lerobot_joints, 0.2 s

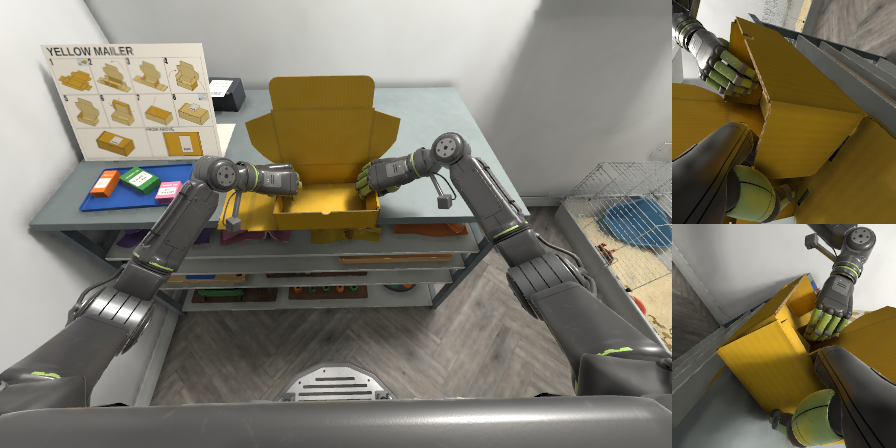R joints 44 25 -33 75 81 -73 -83, 564 -109 23, 34 20 -92, -13 98 16, 15, tips 16 39 124, 21 70 125, 5 68 125, -12 66 121, -27 68 109. L joints 36 26 -31 90 59 -61 -75, 582 118 21, 60 0 -80, -1 100 -1, 0, tips 12 -42 123, 16 -55 126, 4 -52 125, -12 -48 121, -27 -49 109. Torso joints 376. Base. Head -1 54. Camera 92 -3 535, 59 -1 -81, -2 -100 0
{"right_j1.pos": 44.4, "right_j2.pos": 25.2, "right_j3.pos": -33.3, "right_j4.pos": 74.9, "right_j5.pos": 81.5, "right_j6.pos": -72.9, "right_j7.pos": -82.5, "right_grip.pos": 15, "right_thumb_x.pos": 15.9, "right_thumb_y.pos": 39.2, "right_thumb_z.pos": 124.0, "right_index_x.pos": 20.7, "right_index_y.pos": 69.7, "right_index_z.pos": 125.0, "right_middle_x.pos": 4.6, "right_middle_y.pos": 68.2, "right_middle_z.pos": 124.6, "right_ring_x.pos": -12.4, "right_ring_y.pos": 66.1, "right_ring_z.pos": 121.3, "right_little_x.pos": -27.2, "right_little_y.pos": 68.2, "right_little_z.pos": 108.7, "left_j1.pos": 35.9, "left_j2.pos": 26.4, "left_j3.pos": -31.4, "left_j4.pos": 89.5, "left_j5.pos": 59.4, "left_j6.pos": -60.8, "left_j7.pos": -74.9, "left_grip.pos": 0, "left_thumb_x.pos": 12.4, "left_thumb_y.pos": -42.0, "left_thumb_z.pos": 123.1, "left_index_x.pos": 16.1, "left_index_y.pos": -55.3, "left_index_z.pos": 125.9, "left_middle_x.pos": 4.1, "left_middle_y.pos": -51.6, "left_middle_z.pos": 125.5, "left_ring_x.pos": -11.8, "left_ring_y.pos": -48.4, "left_ring_z.pos": 120.6, "left_little_x.pos": -27.5, "left_little_y.pos": -48.6, "left_little_z.pos": 109.2, "t1.pos": 375.5, "forward.pos": 0.0, "left.pos": 0.0, "turn_left.pos": 0.0, "pan.pos": -1.1, "tilt.pos": 53.7}

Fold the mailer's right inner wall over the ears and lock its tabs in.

{"right_j1.pos": 44.6, "right_j2.pos": 24.9, "right_j3.pos": -33.3, "right_j4.pos": 74.6, "right_j5.pos": 81.6, "right_j6.pos": -72.8, "right_j7.pos": -82.6, "right_grip.pos": 2, "right_thumb_x.pos": 14.9, "right_thumb_y.pos": 45.0, "right_thumb_z.pos": 121.7, "right_index_x.pos": 20.7, "right_index_y.pos": 70.2, "right_index_z.pos": 124.8, "right_middle_x.pos": 4.1, "right_middle_y.pos": 68.8, "right_middle_z.pos": 124.5, "right_ring_x.pos": -12.4, "right_ring_y.pos": 64.8, "right_ring_z.pos": 121.0, "right_little_x.pos": -27.2, "right_little_y.pos": 68.4, "right_little_z.pos": 108.8, "left_j1.pos": 35.6, "left_j2.pos": 25.9, "left_j3.pos": -32.1, "left_j4.pos": 87.5, "left_j5.pos": 60.0, "left_j6.pos": -60.7, "left_j7.pos": -76.2, "left_grip.pos": 0, "left_thumb_x.pos": 18.1, "left_thumb_y.pos": -68.9, "left_thumb_z.pos": 110.3, "left_index_x.pos": 19.7, "left_index_y.pos": -35.5, "left_index_z.pos": 117.7, "left_middle_x.pos": 4.7, "left_middle_y.pos": -43.1, "left_middle_z.pos": 121.2, "left_ring_x.pos": -11.6, "left_ring_y.pos": -47.3, "left_ring_z.pos": 120.0, "left_little_x.pos": -27.5, "left_little_y.pos": -48.4, "left_little_z.pos": 109.1, "t1.pos": 375.1, "forward.pos": -0.1, "left.pos": -0.1, "turn_left.pos": 0.0, "pan.pos": -1.1, "tilt.pos": 53.7}
